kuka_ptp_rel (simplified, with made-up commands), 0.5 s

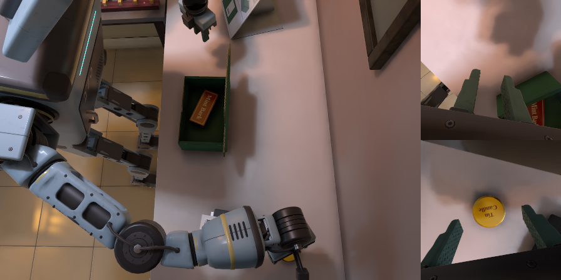R joints 97 36 -82 54 66 -81 78, 652 -406 86, 13 -23 -96, -85 -53 2, 81. L joints 107 54 -94 133 83 -86 125, 355 213 142, 0 1 -100, 73 -68 0, 30. Torso joints 455. Base. Camera 524 -400 1005, -11 29 -95, 99 10 -9

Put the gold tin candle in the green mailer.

R: PTP_REL {A1 -5.32, A2 -4.84, A3 0.59, A4 -9.29, A5 -1.80, A6 6.78, A7 -2.50}
R: GRIP(69.7)
L: PTP_REL {A1 0.02, A2 0.03, A3 0.01, A4 0.12, A5 -0.01, A6 -0.02, A7 0.09}
